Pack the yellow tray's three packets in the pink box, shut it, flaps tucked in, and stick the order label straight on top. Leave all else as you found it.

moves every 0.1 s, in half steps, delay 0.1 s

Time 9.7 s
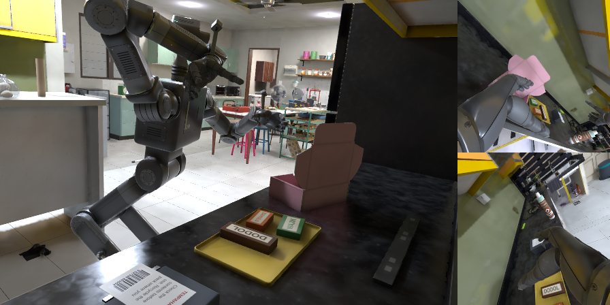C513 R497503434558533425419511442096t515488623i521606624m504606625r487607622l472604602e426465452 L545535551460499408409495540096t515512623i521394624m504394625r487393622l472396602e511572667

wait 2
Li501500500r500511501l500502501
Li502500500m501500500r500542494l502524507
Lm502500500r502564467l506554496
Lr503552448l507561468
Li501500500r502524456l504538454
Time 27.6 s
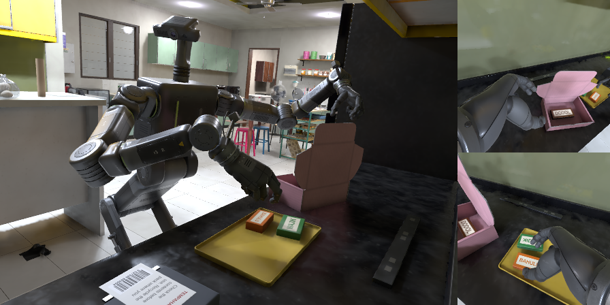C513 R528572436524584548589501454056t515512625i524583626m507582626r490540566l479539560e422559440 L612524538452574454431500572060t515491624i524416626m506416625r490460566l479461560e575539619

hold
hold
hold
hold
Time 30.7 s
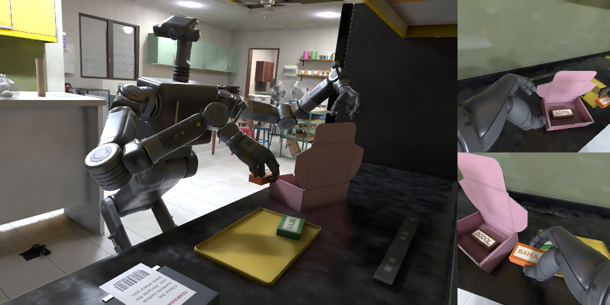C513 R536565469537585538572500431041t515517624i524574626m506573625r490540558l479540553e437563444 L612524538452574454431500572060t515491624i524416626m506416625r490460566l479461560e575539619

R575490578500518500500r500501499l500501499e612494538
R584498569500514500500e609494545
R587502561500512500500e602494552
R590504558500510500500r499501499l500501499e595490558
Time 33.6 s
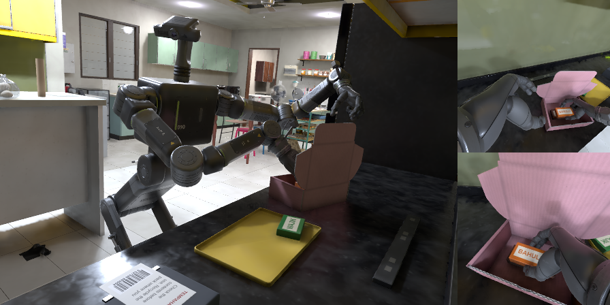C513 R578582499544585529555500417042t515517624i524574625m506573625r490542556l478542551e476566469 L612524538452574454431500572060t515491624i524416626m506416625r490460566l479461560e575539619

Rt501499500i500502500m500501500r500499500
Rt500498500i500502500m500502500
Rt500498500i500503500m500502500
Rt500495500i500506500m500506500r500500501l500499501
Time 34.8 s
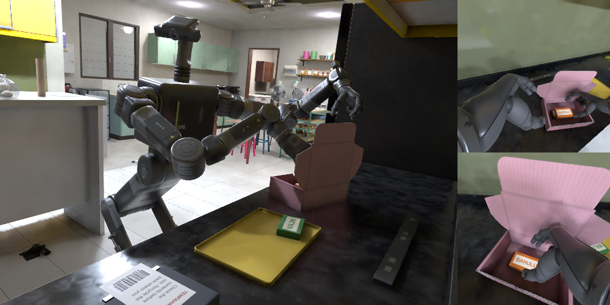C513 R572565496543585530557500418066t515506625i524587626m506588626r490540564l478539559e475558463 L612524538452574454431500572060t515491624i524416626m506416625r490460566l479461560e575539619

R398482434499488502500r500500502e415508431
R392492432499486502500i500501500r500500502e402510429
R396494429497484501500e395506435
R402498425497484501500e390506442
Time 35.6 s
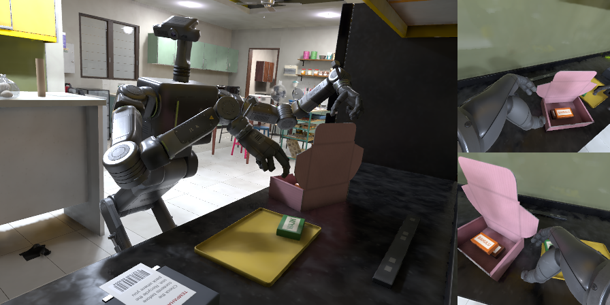C513 R539564465533587537576499435069t515505624i524589626m506589626r490540566l479539559e437559442 L612524538452574454431500572060t515491624i524416626m506416625r490460566l479461560e575539619

R523526381497466503500
R533526383495466502500
R536526387495468502500
R534524395495470502500
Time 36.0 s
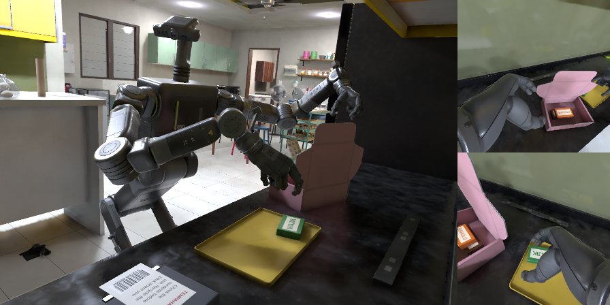C513 R544569442522588542589500453069t515505624i524589626m506589626r490540566l479539559e439556441 L612524538452574454431500572060t515491624i524416626m506416625r490460566l479461560e575539619

R527518418496476500500
R516510448496484500500
R505504478
hold
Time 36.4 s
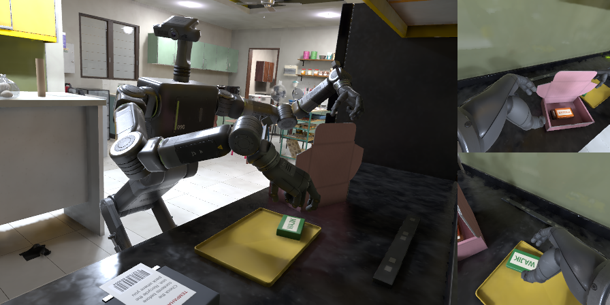C513 R548572430516589542594500465069t515505624i524589626m506589626r490540566l479539559e446553442 L612524538452574454431500572060t515491624i524416626m506416625r490460566l479461560e574539619

R498500499500500500500
hold
hold
R502536516
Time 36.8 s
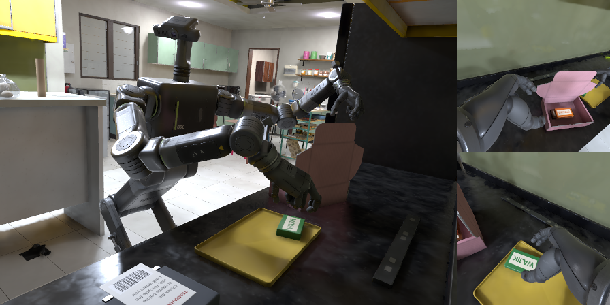C513 R548572430516589542594500465069t515505624i524589626m506589626r490540566l479539559e447553442 L612524538452574454431500572060t515491624i524416626m506416625r490460566l479461560e575539619

R505572528
R503588528
R502568512t500503500i500498500m500497500
R498540504t500505500i500496500m500495500
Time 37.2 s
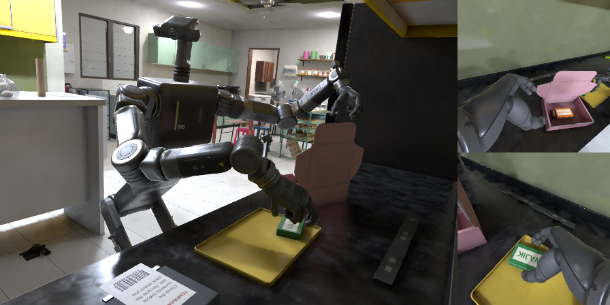C513 R549586434516589542594500465068t515505624i524588626m506588626r490540566l479539559e446560445 L612524538452574454431500572060t515491624i524416626m506416625r490460566l479461560e575539619

R497518501
Rt500504500i500496500m500495500
Rt500504500i500496500m500495500
Rt500504500i500496500m500495500
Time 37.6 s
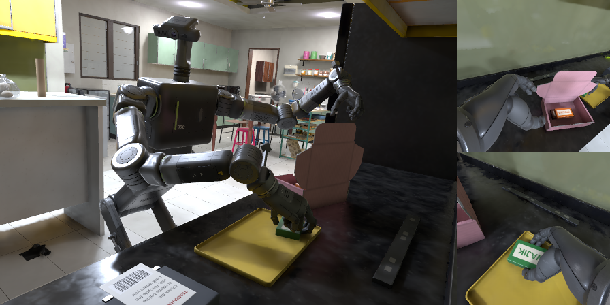C513 R549589434516589542594500465058t515510624i524583626m506582626r490540566l479539559e445561445 L612524538452574454431500572060t515491624i524416626m506416625r490460566l479461560e575539619

Rt500499500i500495500m500499500
Ri500495500
R497474501t500504500i500499500m500497499
R497432503500502500500t501511500i499499500m500495499r500501498l500500498e502468486
R489404521500506500500t501515499i499498500m500494499r500500497
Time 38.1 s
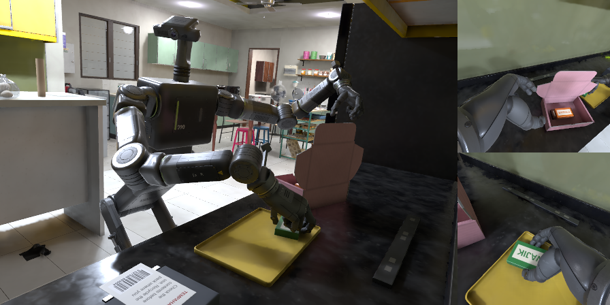C513 R549586434516589542593500464055t515510625i524580626m506581626r490540566l479539559e446559444 L612524538452574454431500572060t515491624i524416626m506416625r490460566l479461560e575539619

R473410552500516500500t500512499i499494499m500493499r500500497l501500497
R461436581500524500500t500509499i500492499m500493499r500500497
R454456596500530500500t499500501i501496500m500497501r500500503l500500502
R455466605502532501500t499501501i501496501m500497501
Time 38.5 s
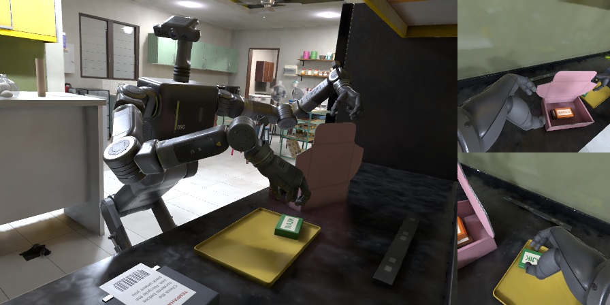C513 R545571445521589540589500454033t516525624i523573625m506572624r490540562l479539556e438557441 L612524538452574454431500572060t515491624i524416626m506416625r490460566l479461560e575539619

R458470608503532499500t499501501i500496501m500496501
R470472611503530499500t500504500i500495500m500495500l500500501
R488476614500530500500t500505500i500493500m500495500
R518482610500528500500t500505500i500493500m500495500
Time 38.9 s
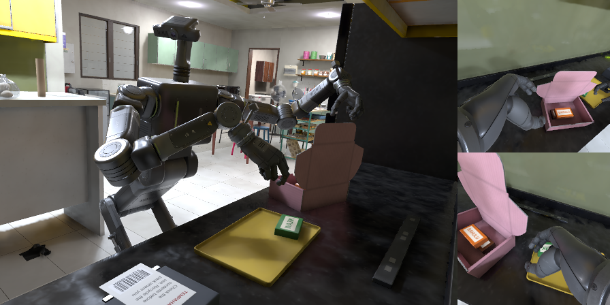C513 R539566466529589535577500436027t515526625i524569626m506567625r490540566l479539559e440559442 L612524538452574454431500572060t515491624i524416626m506416625r490460566l479461560e575539619

R550490600502526501500t500505500i500494500m500495500
R575498584502520501500t500505500i500493500m500495500e612492548
R588500575500516500500t500505500i500493500m500495500e609486556
R592504566500514500500t500505500i500493500m500495500e600484561
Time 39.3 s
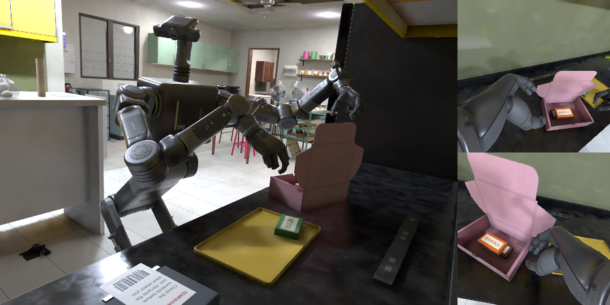C513 R550564484534589529565500424014t515532625i524560626m506561625r490540566l479539559e460558451 L612524538452574454431500572060t515491624i524416626m506416625r490460566l479461560e575539619

R594504565500514500500t500505500i500493500m500495500
R591504561500512500500t500505500i500493500m500495500
R586504559500512500500t500505500m500494500e578478571
R569502547501510498500t500506500m500494500e558468551
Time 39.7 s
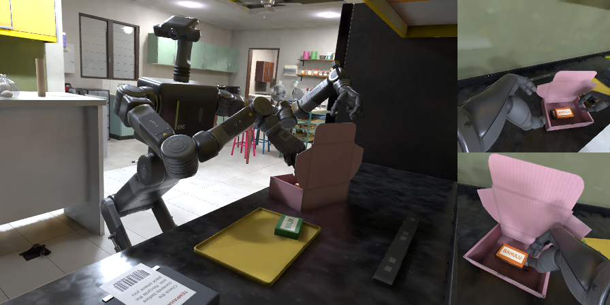C513 R569566496536589526559500419001t515538625i524553626m506555626r490540566l479539559e478554464 L612524538452574454431500572060t515491624i524416626m506416625r490460566l479461560e575539619

R542500529t500505499i499497499m500498499r500500499e536468528
R518498510t501508497i499497499m500497498r500500498l500500499e516478509
Rt500505498i499499499m500498499r500500497l500500497
Ri500499499r500500497
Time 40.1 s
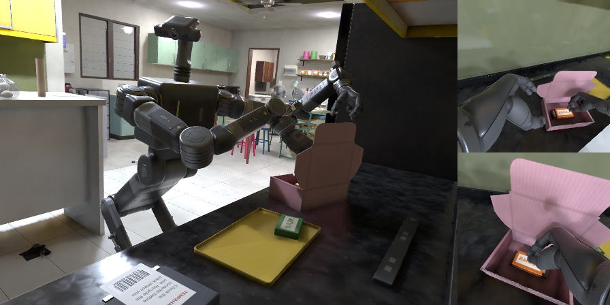C513 R577566501538589525555500417000t515542624i523549625m506551625r490540565l478539559e483550467 L612524538452574454431500572060t515491624i524416626m506416625r490460566l479461560e575539619

hold
R497498501r500501498
Rt501504499m500499499r500501499
Ri500501500m500500499
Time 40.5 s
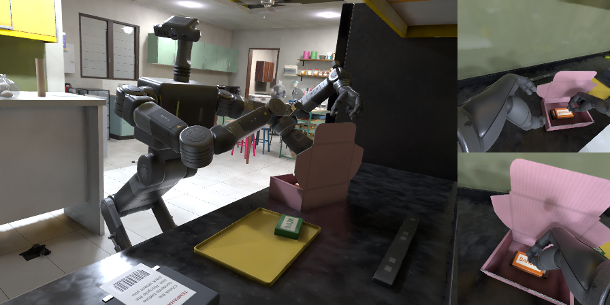C513 R577566501538589525556500417000t514540625i523548625m506551625r490541562l478539556e483550467 L612524538452574454431500572060t515491624i524416626m506416625r490460566l479461560e575539619

Rr500500501
Rm500499500
Rt501505499
Rr500500499
Rr500500499
Rt501504498m500500499r499500500
Ri501502500r500500501l501500501
hold
Rt501505499i501503501m500498500l501500500
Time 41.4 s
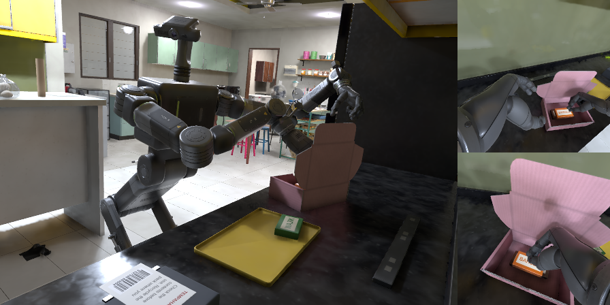C513 R577566501538589525556500417000t514540624i523548625m507551625r490541563l479539557e483550467 L612524538452574454431500572060t515491624i524416626m506416625r490460566l479461560e575539619

R474494484498496499500t501500500i501505501m500503501
R439490460497490501500t500484502i503519503m501517503r500500501l500500501
R410488442497486501500t500470501i503532502m500527501r500500502l500500502
R398488432499484502500t500467500i501535500m499528500e414510422
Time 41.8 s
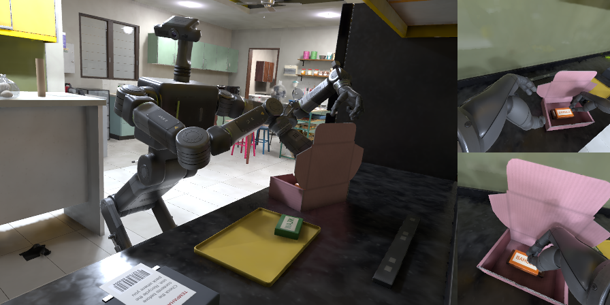C513 R570565497536590526559499419010t515533626i525556627m507561627r490541564l479539557e475552459 L612524538452574454431500572060t515491624i524416626m506416625r490460566l479461560e575539619

R398488434499484502500i499524497m499522498r500500502l500500502e410504426
R398486434498484504500i498513497e403500432
R404488430497482503500m500506499e400500439
R413490423497480503500e393498445
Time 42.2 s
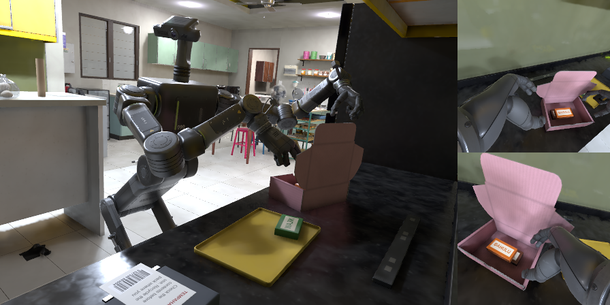C513 R550563484532590528567499426067t515506625i525587626m506587625r490541566l479539560e456553446 L612524538452574454431500572060t515491624i524416626m506416625r490460566l479461560e575539619

R430500409497476503500m500501500e393496454
R455506398497474503500
R485514389497472503500
R510520387497472503500
